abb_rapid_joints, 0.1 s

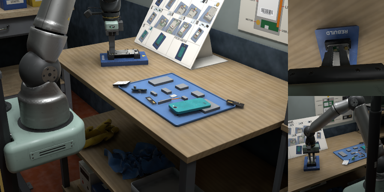R joints -10 22 31 111 -14 51 -107, 415 268 54, 0 0 -100, 42 91 0, 14. Torso joints 382. Camera -277 -1045 531, 49 77 -42, 84 -54 0
MoveAbsJ [-9.5,21.8,31.3,110.8,-14.4,51.1,-107.2], vmax, fine, tool0;
g_MoveTo 14.1;
Set_torso [382.1];

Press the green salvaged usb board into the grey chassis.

MoveAbsJ [-9.8,22.7,31.0,111.1,-14.9,50.2,-106.8], vmax, fine, tool0;
